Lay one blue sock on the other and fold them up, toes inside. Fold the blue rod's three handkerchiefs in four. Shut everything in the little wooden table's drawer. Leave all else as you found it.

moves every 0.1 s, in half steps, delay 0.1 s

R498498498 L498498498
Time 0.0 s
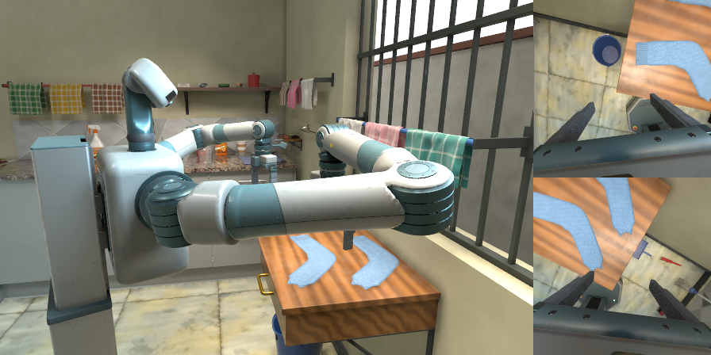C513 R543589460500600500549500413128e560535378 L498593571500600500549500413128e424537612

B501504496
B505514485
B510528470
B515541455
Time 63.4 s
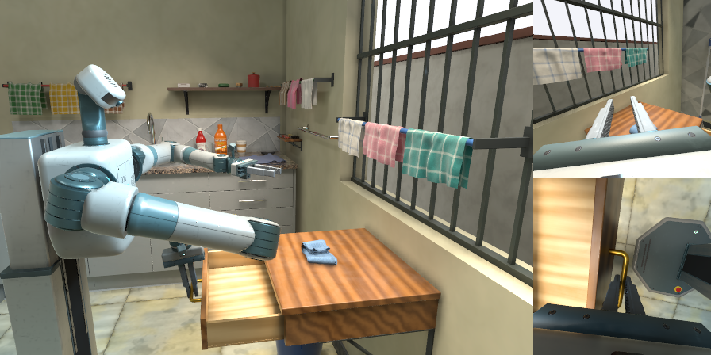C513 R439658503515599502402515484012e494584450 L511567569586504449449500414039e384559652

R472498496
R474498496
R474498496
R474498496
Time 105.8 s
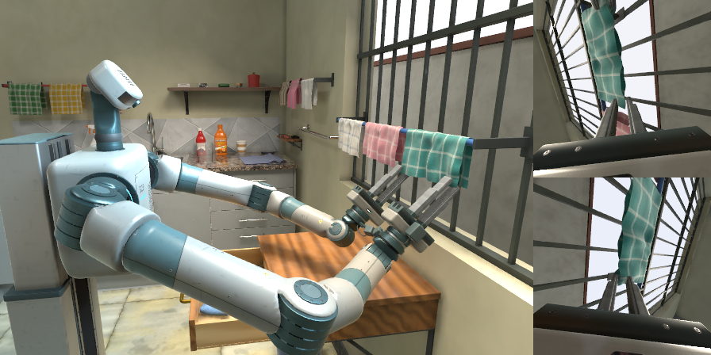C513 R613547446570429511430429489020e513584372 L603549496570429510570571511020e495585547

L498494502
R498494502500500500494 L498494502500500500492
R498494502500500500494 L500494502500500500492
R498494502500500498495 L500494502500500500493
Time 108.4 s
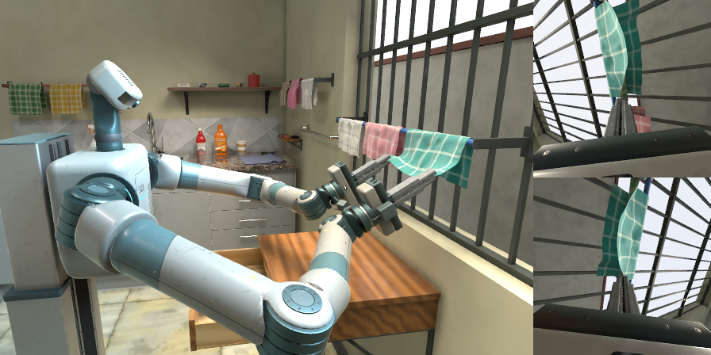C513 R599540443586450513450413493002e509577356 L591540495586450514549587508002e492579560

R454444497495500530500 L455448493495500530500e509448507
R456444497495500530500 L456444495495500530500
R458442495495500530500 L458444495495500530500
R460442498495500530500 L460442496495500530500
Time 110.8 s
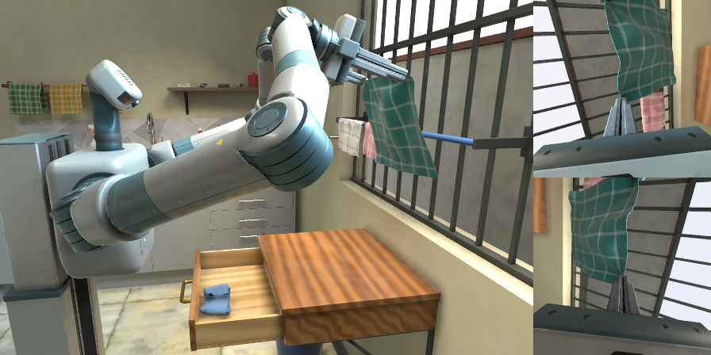C513 R575486440593533515532405505002e506511360 L567486491593532515468595495002e496519544

hold
R496498501
R496498501 L498498502500500502500
hold
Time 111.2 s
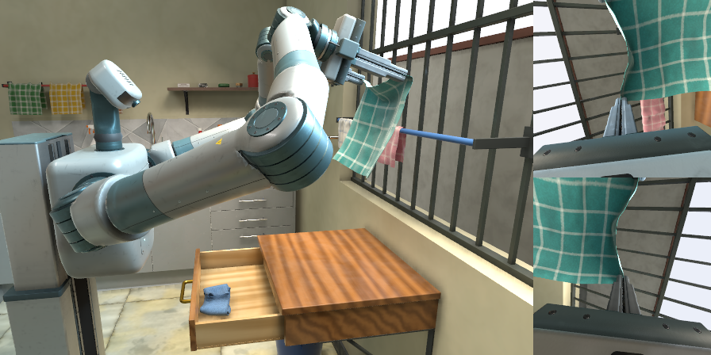C513 R575486440593532515532405505002e506511360 L567486491593532515468595495002e496519544

hold
hold
hold
hold
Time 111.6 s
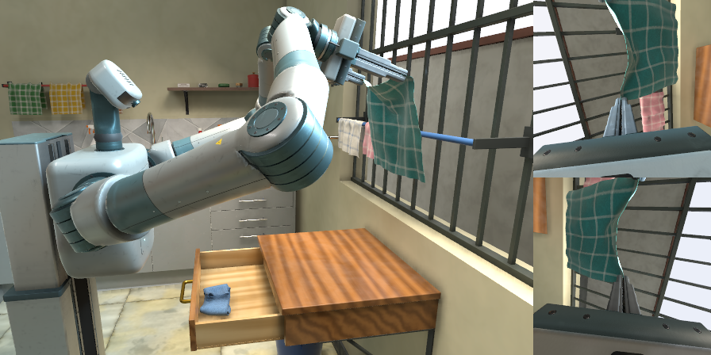C513 R575486440593532515532405505002e506511360 L567486491593533515467594495002e496518544

hold
hold
R481502503498500510500 L481502503497502508500e492486511
R467506503497500520500 L467506503496502515500e485470516
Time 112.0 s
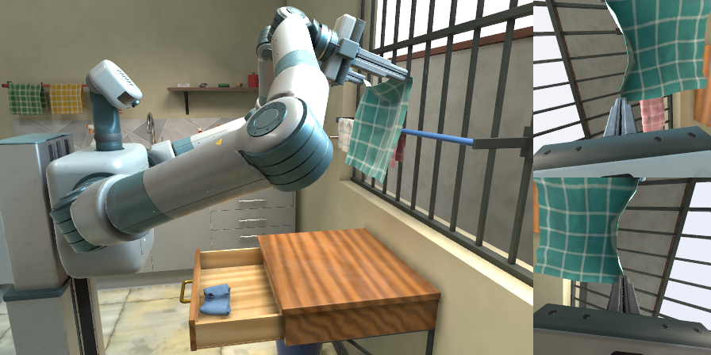C513 R575486440593533515532405505002e506511360 L567486491593533515467594495002e496518544

R448512506494500527500 L448514508494502523500e478458523
R438520510493500529500 L437522512496502528500e476456526
R435528514493500529500e494470515 L435532516495500530500e475464530
R441538517496500528500e487468508 L441538517495500530500e477468533
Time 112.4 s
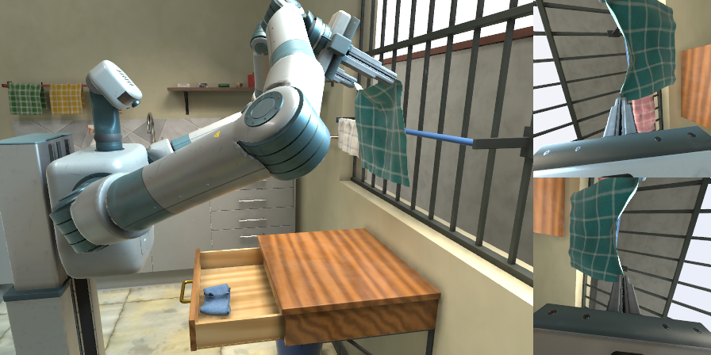C513 R568488440588545514544410507002e505508362 L560488491589543514457590493002e493513547

R449544518496500526500e482466501 L448546520496500526500e478476539
R454552519497500522500e482470497 L454550521496500524500e477484545
R458558522497500520500e490482500 L457558526497500520500e478492551
R461564526497500518500e494486501 L461564528497500520500e477496555
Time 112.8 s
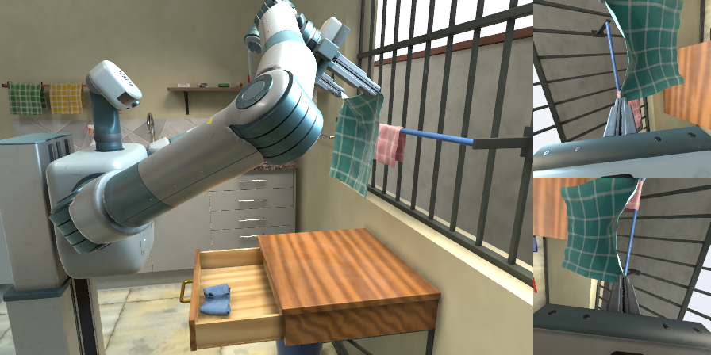C513 R561495443582556513555417509002e503503363 L553495494583555513446584491002e489509552

R463572529497500518500e495490503 L463572529497500518500e474498561
R467578531497500518500e503498507 L467578531497500518500e467494566
R468582533497500518500e510510512 L469582531497500518500e463490569
R468584533497500518500 L470584534497500518500e459488568
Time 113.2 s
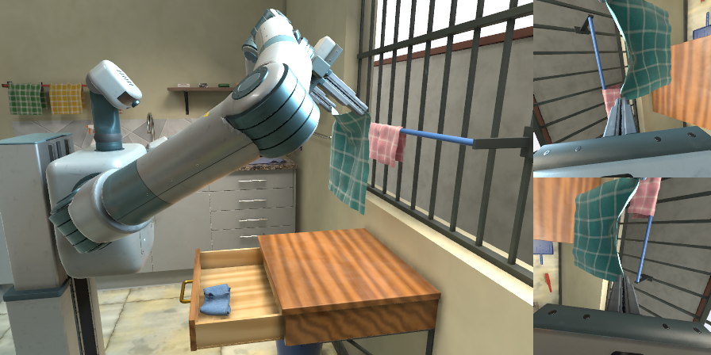C513 R556505446578562512561422510002e501500363 L548505498578561512439579491002e485507561

R470584534497500518500 L471586532495500517500e455486564
R473584532497500518500 L473586532495500517500e454484561
R477582531497498518500 L475584530495500517500e459490554
R477580529497500516500 L477580531497500518500e472506546
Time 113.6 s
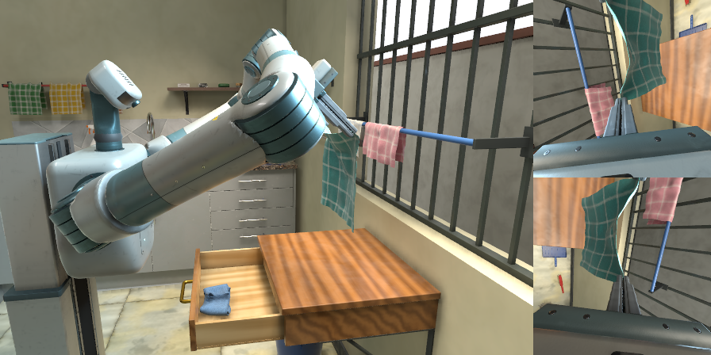C513 R552518451572569511568428511002e504503366 L544518503573568511433574489002e478505571

R479580527498500514500 L477580529497500516500e485524540
R479580527498500514500 L479580529497500516500
R481580529498500514500 L481578527498500514500
R481578529500500514500 L481578527498500514500
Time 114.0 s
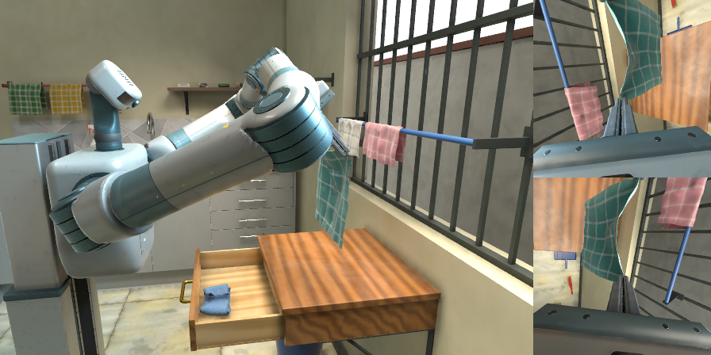C513 R549532456565575510574434512002e507507369 L541532508566574510427567488002e475507578

R481578527500500514500 L481580527498500514500
R482578525498500514500 L481580527498500514500
R484580526498498514500 L484580526498500514500
R486580526498498512500 L486578526498500514500
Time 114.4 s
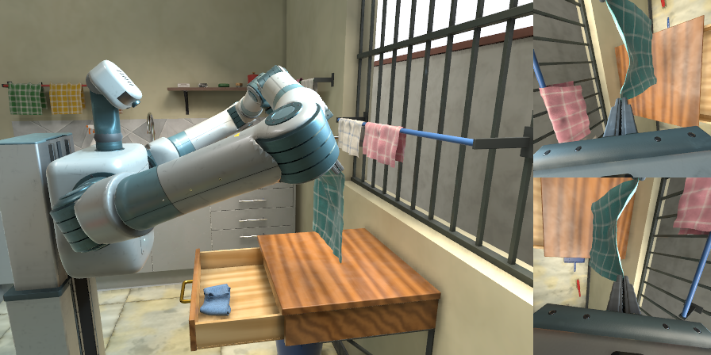C513 R547544461560580509579440513002e511512372 L539544512561579509422561488002e474513583

R488576524498500512500 L488574524498500512500
R491566521498500510500 L489566520498500510500
R491552517499500508500 L492552515499500508500
R492536511499500506500 L492536511
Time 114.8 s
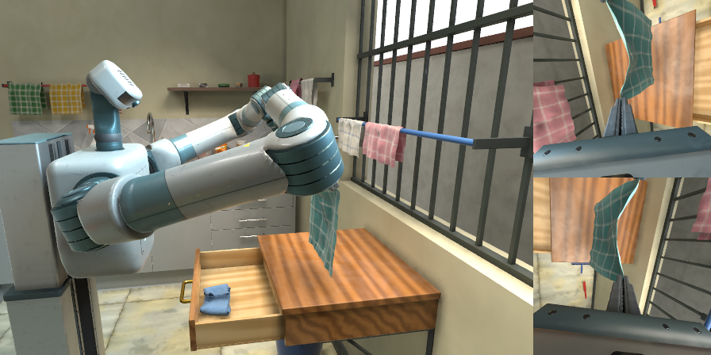C513 R546555464555583509582444513002e514518376 L537555516556582508419557487002e474521588

L495520505499500504500
R496508501
hold
hold
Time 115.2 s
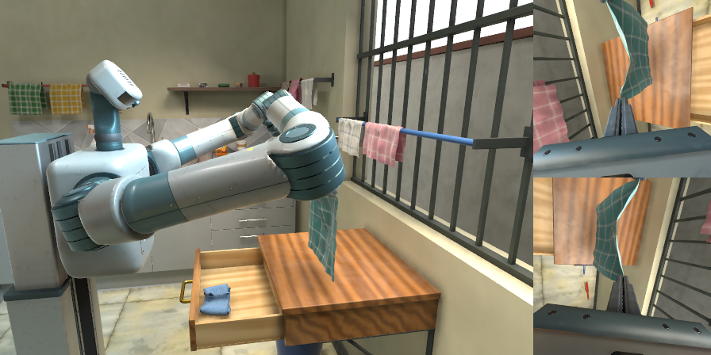C513 R545559466553584508583446514002e515520377 L537559517554584508417555487002e473523589

hold
R498498500
hold
R500498498 L498498498
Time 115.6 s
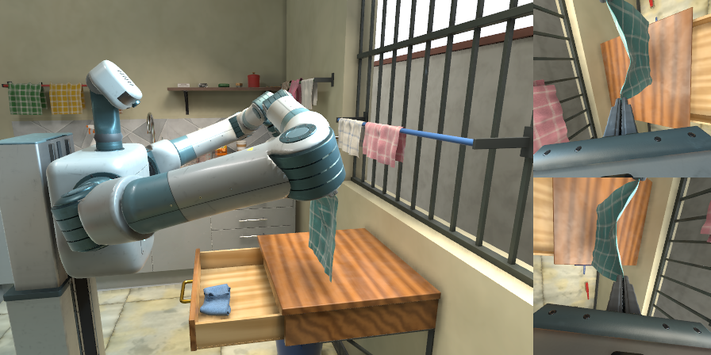C513 R545559466553584508583446514002e515520378 L537560517554584508417554487002e473524589

hold
hold
hold
hold
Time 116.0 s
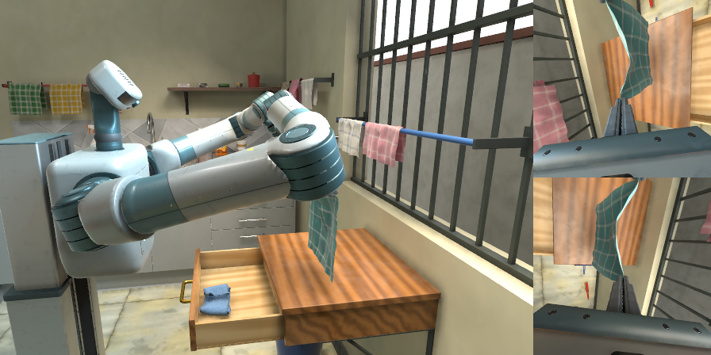C513 R545559466553584508583446514002e515520377 L537560517554584508417554487002e474524589

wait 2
R494502499 L496502499
R492504499 L491504503
R486512500 L485512508
R480520501 L480518511
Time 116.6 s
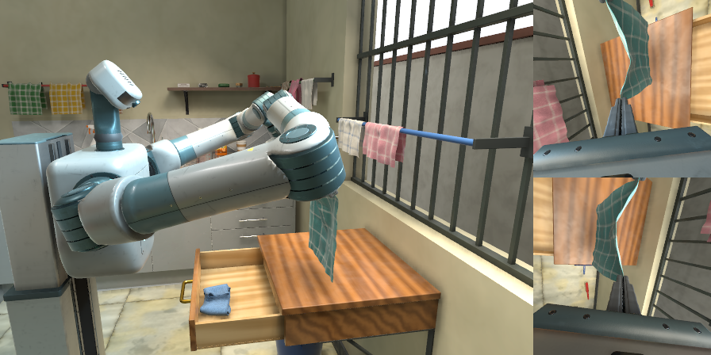C513 R545560466553584508583446514002e515521377 L537560517554584508417554487002e474524589

R475528502e504510501 L475524514500500502500
R473534502500500502500 L473530514
R474538500 L472534512501500504500
R474540498501500504500 L472538508
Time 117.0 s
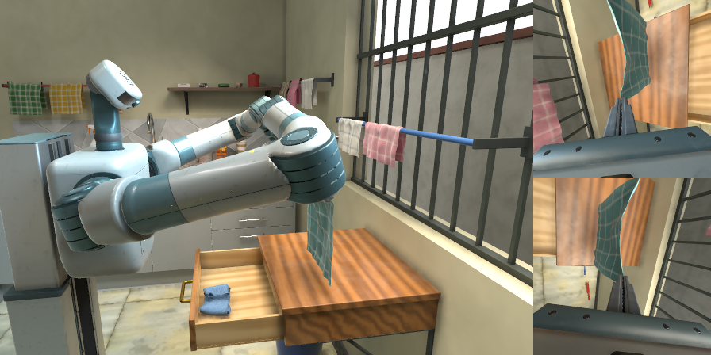C513 R542564466553584508583446514002e516522378 L534563519554584508417554487002e472526592

R474542496 L473540502501500504500e494514511
R477544494501500504500 L476542498e496518510
R483544495499500504500 L480544497499500504500
R490544498 L488544498499500504500
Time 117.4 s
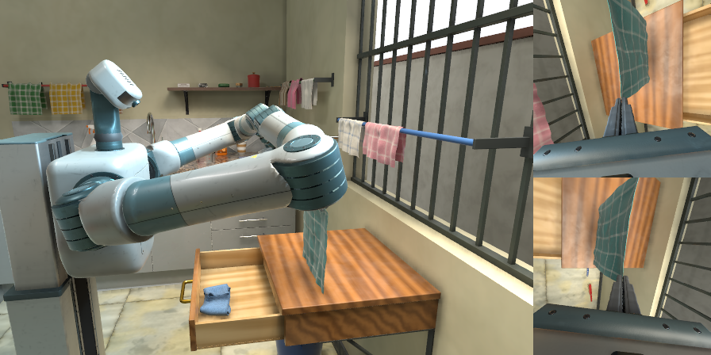C513 R539570466552585509584447513002e516525377 L530570520552585508416553487002e471528594

R504542501499500504500 L500542500499500504500
R516540503499500504500 L514540502499500504500
R524538504 L524538504
R530536503 L530538503500500502500
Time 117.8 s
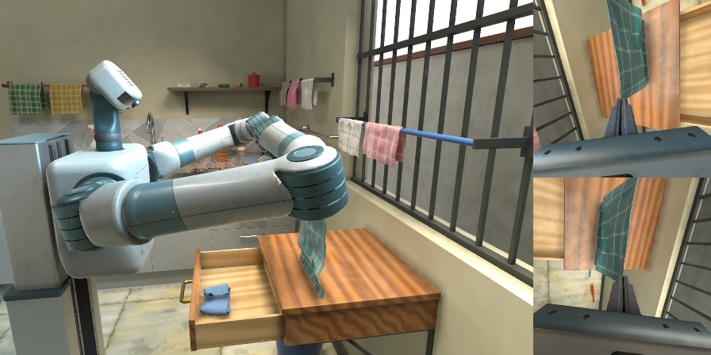C513 R538577466550586508585449513002e517529377 L530576520550586508415551487002e471532594

R532534505 L532536503
R534532503 L532534503
R532532503 L534532505
R534530505 L534532505
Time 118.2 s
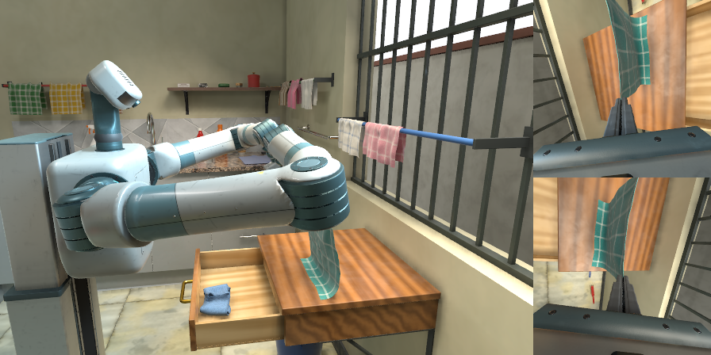C513 R543583466549587508586450514002e518533377 L535582521549587508415550487002e472536594

R534530505 L536530506
R536530506 L536530506
R536530506 L536530506
R534530505 L534530503
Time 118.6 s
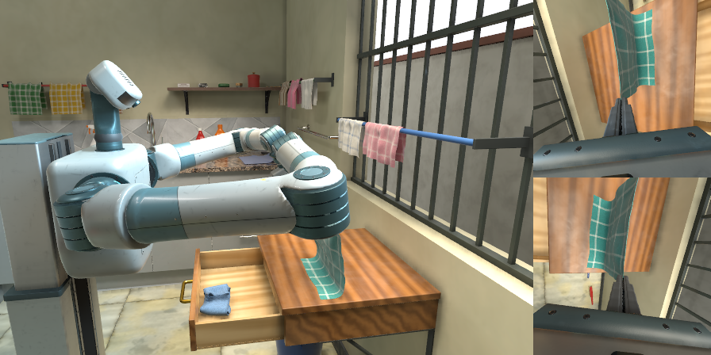C513 R548587467549587508585450514002e519537378 L539587522549587508414550487002e474539594

R534532503 L534530503
R534532503 L534530503
R534530503e503518507 L534532503
R534530505 L534532505
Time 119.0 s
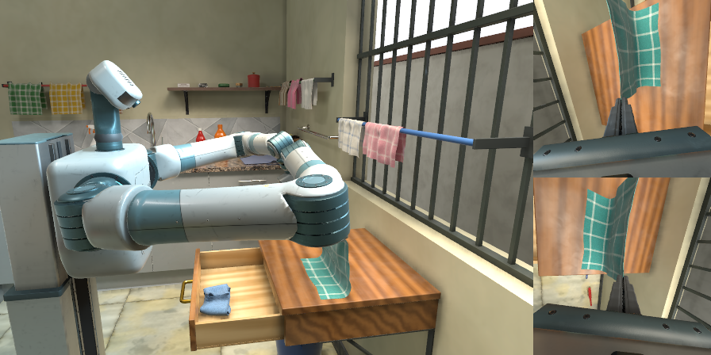C513 R554592468549587508586450514002e520541378 L545592522549587508414550487002e475543593

R534530505 L534532505
R534532505 L534532505
R534532503 L534530505
R534532503 L534530505e510512489
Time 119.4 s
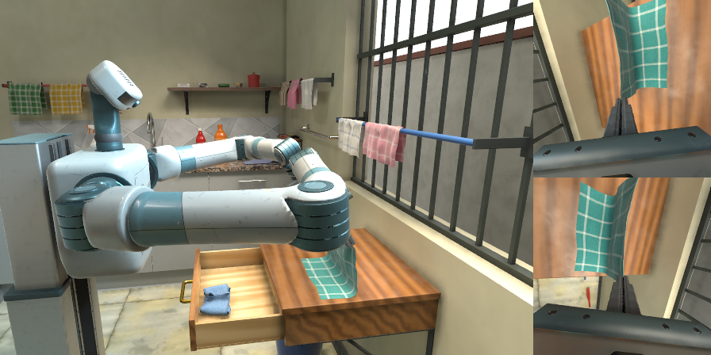C513 R560598469549587508586450514002e520543379 L551598523549587508414550487002e476546592

R534532503 L534532505e510512489
R532532505 L534532505e510514489
R534530505 L534532505e512522488
R532530505 L532532505
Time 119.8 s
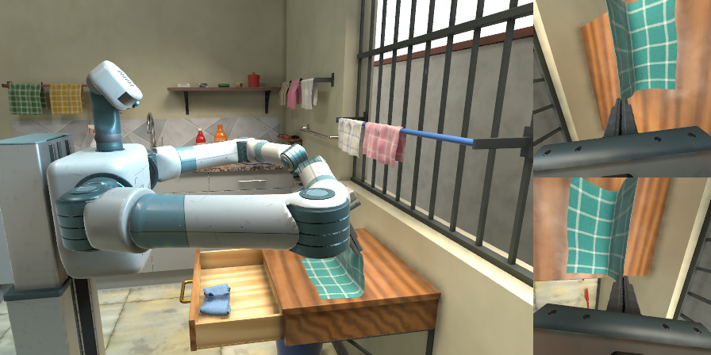C513 R565603470549587508586450514002e520547380 L557603524549587508414550487002e477548590

R530528505 L530530505
R526528504 L526526504
R520520501 L522520503
R514514500 L514512500
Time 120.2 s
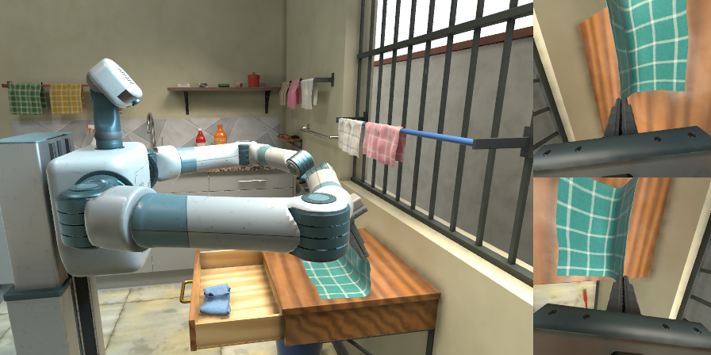C513 R570608471549587508585450514002e521549382 L562608525549587508414550487002e479551589

L508506499
hold
hold
hold
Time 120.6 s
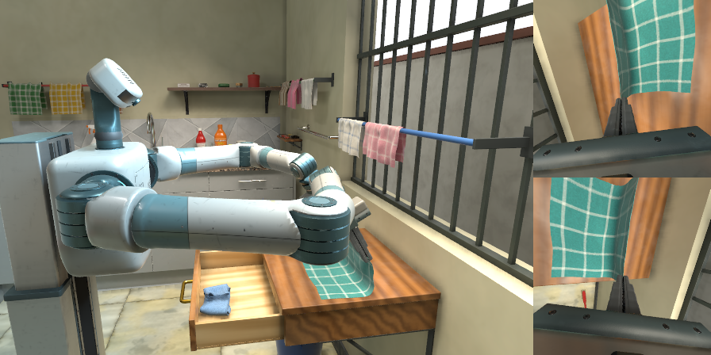C513 R572610471550586508585450514002e521550382 L564610525550586508415550487002e479552588

R494498497 L494500497
R490500496 L491500494
R481502491 L481504491
R473504490500500498500 L474506488500500498500
R464508486499502496500 L465512488501500494500
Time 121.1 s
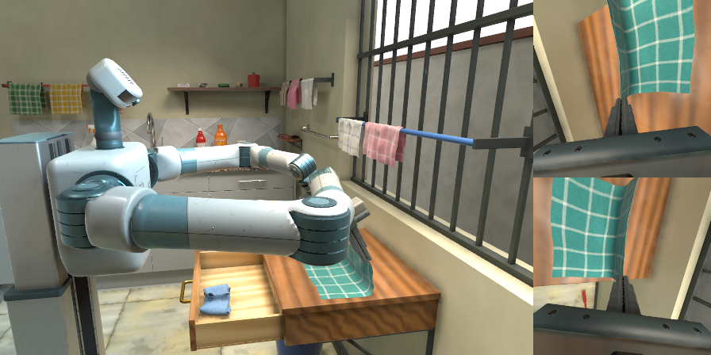C513 R572610471550586508585450513002e521550382 L563610525550586508415550487002e479553588

R457512489499502494500 L461516490501500492500
R455516491501500492500 L457518491502500490500
R455520493502500490500 L455520493502500490500
R455522491502500490500 L455522493502500490500
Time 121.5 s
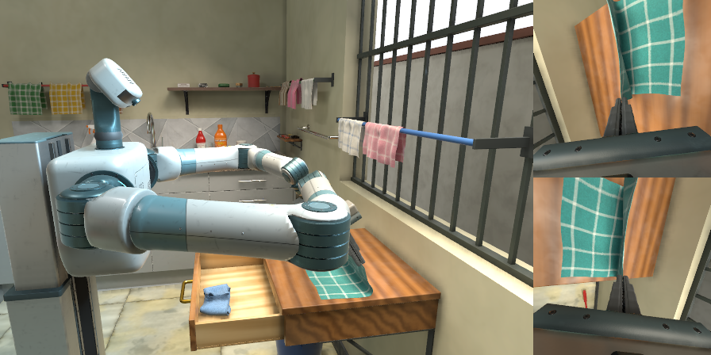C513 R566612469552585508584447513002e520552379 L558612523553584508416553487002e478555590

R453524490502500490500 L455524491502500490500
R455526491502500488500 L457524491502500488500
R455528493502500488500 L459526493502500488500
R457528493502500486500 L459528493502500488500
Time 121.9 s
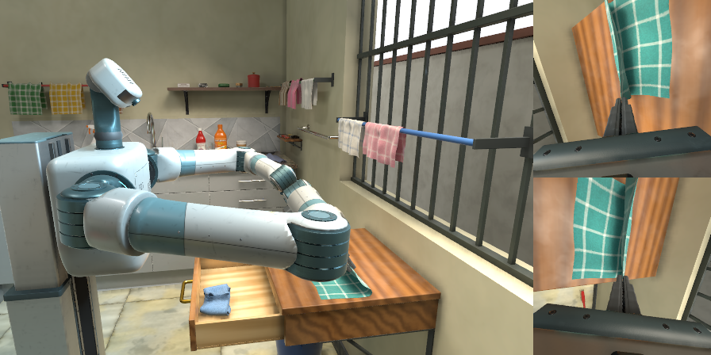C513 R559615468557582509581442513002e520555377 L551616522558581509420558488002e475558592

R457528493502500486500 L459528493502500488500e491524507
R459530493502500486500e498528500 L459528491502500486500
R459530493502500488500 L459528491502500486500
R459530493502500488500 L461528492502500488500
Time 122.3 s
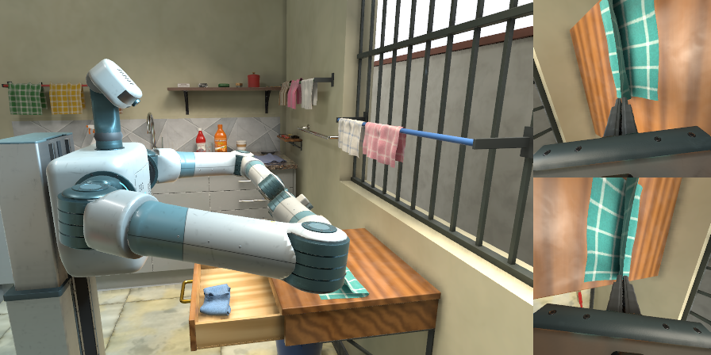C513 R553620467563577510576436512002e519560376 L545620521563577510424564488002e473562594

R459532493502500490500 L460530494502500490500
R459532493502500490500 L460530494502500490500
R460530494502500490500 L460530494502500490500
R462530494 L464528494
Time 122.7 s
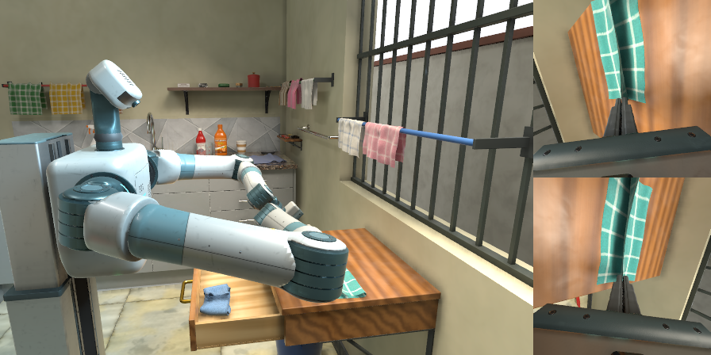C513 R547625466567573510572432511002e519565377 L540625520567573510428568489002e472567595

R467526493 L468526495
R475522494 L477520494
R482514497 L483516495
R488508498
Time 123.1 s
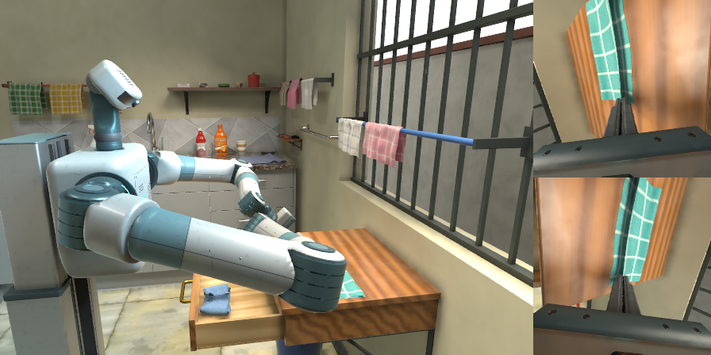C513 R542629465569571511570430511002e518569377 L535630520570571511430570489002e471572595

hold
L496500499
hold
hold
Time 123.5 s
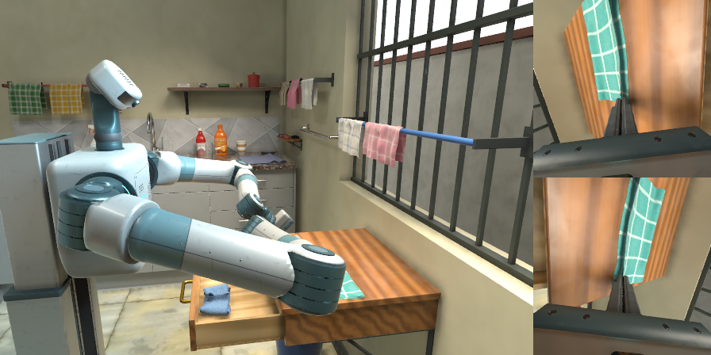C513 R541631465569571511570430511002e518571378 L534631519570571511430570489002e470573595

R498494498500500498511 L496494499500500500511
R496492497 L494492499
R490490496 L490490498
R484492497 L485492496
R480494497 L483492495
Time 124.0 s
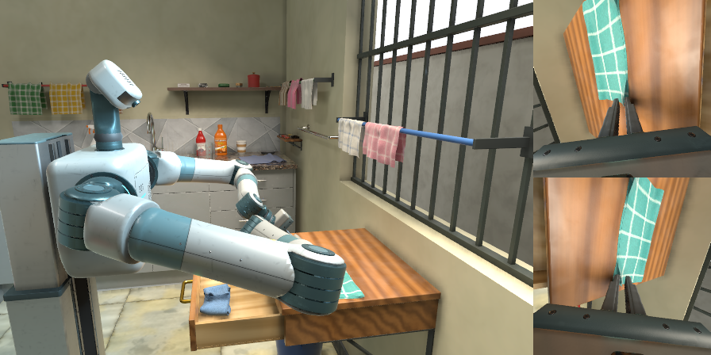C513 R540630465570571511570429511013e518570377 L533630519569571511430570489013e470573595

R480494497 L481494495
R480494497 L480494497
R480494497 L480494497
R480494497 L480494497
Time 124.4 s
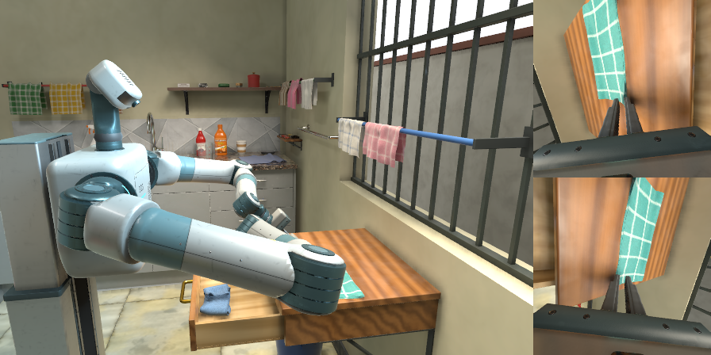C513 R538629464570571511570429511013e518571378 L531629519569571511430570489013e470573595

R483492495500500500503 L483492495500500500503
R486488498502502502500 L485488496502502502500
R490480498503506507500e504484503 L488480496503504507500
R492464501506510513500 L495466495506510513500
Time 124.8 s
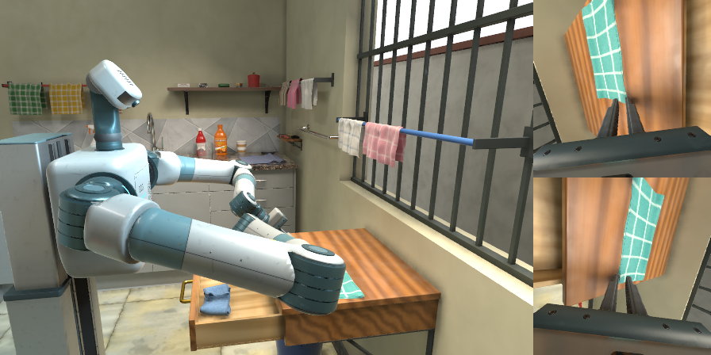C513 R535628464570571511570429511016e518571378 L528629518569571511430570489016e470573595

R493450503511516518506 L497452493509514522505
R495450507515524523500 L499450492514522529500
R494460509518530525500 L502456490515528533503e517420495
R494474511521534524500 L508466487515534533500
